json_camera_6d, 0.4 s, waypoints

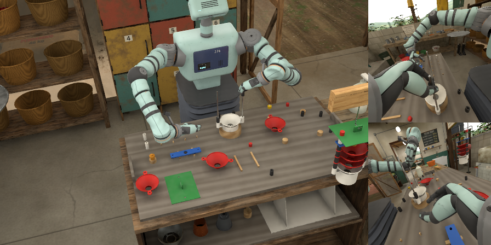R 49 13 1854, 29 -17 94, 96 12 -27, 15, tips 13 20 104, 13 59 105, 5 36 62. L 274 -148 1867, -23 36 91, 88 -33 35, 3, tips 13 -28 104, 13 -50 105, 5 -37 56. Base. Camera 1306, -8 -78 -62
{"right": {"position": [0.049, 0.013, 1.854], "rotation": [0.064, -0.979, -0.194, 0.956, 0.116, -0.269], "gripper": 0.015, "thumb": [0.013, 0.020, 0.104], "index": [0.013, 0.059, 0.105], "middle": [0.005, 0.036, 0.062]}, "left": {"position": [0.274, -0.148, 1.867], "rotation": [-0.424, -0.874, 0.239, 0.877, -0.330, 0.349], "gripper": 0.003, "thumb": [0.013, -0.028, 0.104], "index": [0.013, -0.050, 0.105], "middle": [0.005, -0.037, 0.056]}, "base": [0.000, 0.000, 0.000]}

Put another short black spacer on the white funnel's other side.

{"right": {"position": [0.049, 0.013, 1.854], "rotation": [0.065, -0.979, -0.194, 0.956, 0.116, -0.268], "gripper": 0.016, "thumb": [0.013, 0.019, 0.104], "index": [0.013, 0.059, 0.105], "middle": [0.005, 0.036, 0.063]}, "left": {"position": [0.281, -0.086, 1.915], "rotation": [-0.423, -0.874, 0.239, 0.877, -0.330, 0.349], "gripper": 0.000, "thumb": [0.013, -0.034, 0.102], "index": [0.013, -0.045, 0.103], "middle": [0.005, -0.037, 0.057]}, "base": [0.000, 0.000, 0.000]}
